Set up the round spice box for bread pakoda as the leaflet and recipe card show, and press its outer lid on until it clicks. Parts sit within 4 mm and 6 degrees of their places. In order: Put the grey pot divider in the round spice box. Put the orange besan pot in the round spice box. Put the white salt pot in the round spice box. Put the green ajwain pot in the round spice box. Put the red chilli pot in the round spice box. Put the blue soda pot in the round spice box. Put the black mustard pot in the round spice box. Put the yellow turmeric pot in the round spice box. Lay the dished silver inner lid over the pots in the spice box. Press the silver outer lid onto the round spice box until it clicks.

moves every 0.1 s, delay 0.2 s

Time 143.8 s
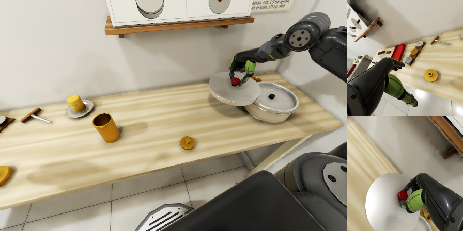C548 R567573368497600504448495585014t515527624i515566625m506545563r490542556l478542551e626546288 L368559268496600503581504442096t515512623i521394624m504394625r487393622l472396602e380545184

R554499511500501499500
R554500511500501499500
R553502511
R548504511500501500500
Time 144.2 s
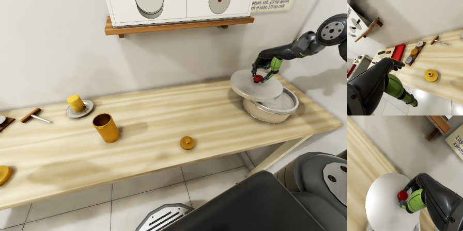C548 R588573372498600504449496586014t515527624i515566625m506545563r490542556l478542551e628546283 L368559268496600503581504442096t515512623i521394624m504394625r487393622l472396602e380545184

R540506510
R530506507501501499500
R520505504e500503502
R510502502e500504502
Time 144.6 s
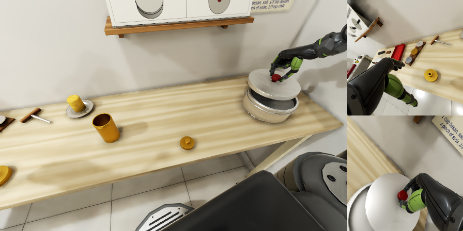C548 R607576377497600504450496587014t515527624i515566625m506545563r490542556l478542551e627545283 L368559268496600503581504442096t515512623i521394624m504394625r487393622l472396602e379545183

hold
hold
hold
hold
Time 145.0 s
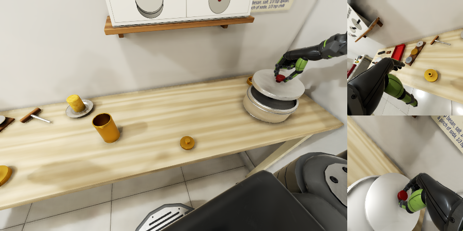C548 R611577378498600504450495587014t515527624i515566625m506545563r490542556l478542551e627546284 L368559268496600503581504442096t515512623i521394624m504394625r487393622l472396602e379545184

hold
R498498500
R497498500
hold
hold
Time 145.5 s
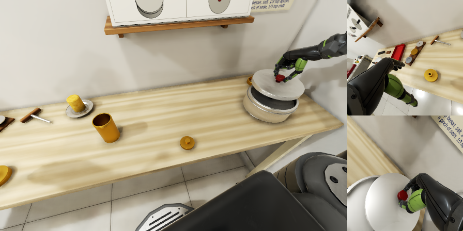C548 R611577378498600504451495587014t515527624i515566625m506545563r490542556l478542551e627546284 L368559268496600502581504442096t515512623i521394624m504394625r487393622l472396602e379545184

hold
R496499494
R493499488
R490499483499500500500
R489500480499500501500
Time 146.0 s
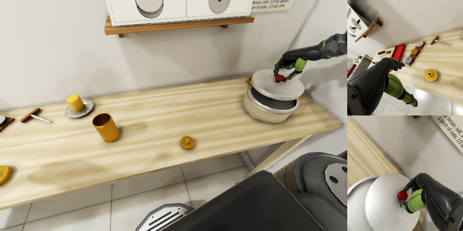C548 R610577376498600504451495587014t515527624i515566625m506545563r490542556l478542551e628546281 L368559268496600502581504442096t515512623i521394624m504394625r487393622l472396602e379545183

R489501480
R490502482
R493503488
R497504495
